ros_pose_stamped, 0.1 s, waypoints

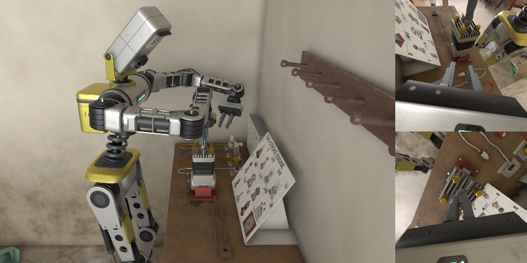R 350 76 245, 0 0 -100, 58 82 0, 10. L 423 269 250, -27 -72 -64, -94 35 0, 28. Base. Camera 522 -1215 830, -14 91 -38, 99 15 1
right_pose: {position: {x: 0.3505, y: 0.0764, z: 0.2445}, orientation: {x: 0.302, y: 0.953, z: 0.002, w: 0.000}}
right_gripper: {position: 0.0098}
left_pose: {position: {x: 0.4227, y: 0.2690, z: 0.2495}, orientation: {x: 0.515, y: -0.744, z: 0.244, w: 0.350}}
left_gripper: {position: 0.0278}
base: {forward: 0.0000, left: 0.0000, turn_left: 0.000}

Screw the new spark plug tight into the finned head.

right_pose: {position: {x: 0.3511, y: 0.0745, z: 0.2426}, orientation: {x: 0.620, y: 0.785, z: 0.002, w: 0.001}}
right_gripper: {position: 0.0002}
left_pose: {position: {x: 0.4228, y: 0.2675, z: 0.2491}, orientation: {x: 0.514, y: -0.745, z: 0.243, w: 0.348}}
base: {forward: 0.0000, left: 0.0001, turn_left: 0.000}
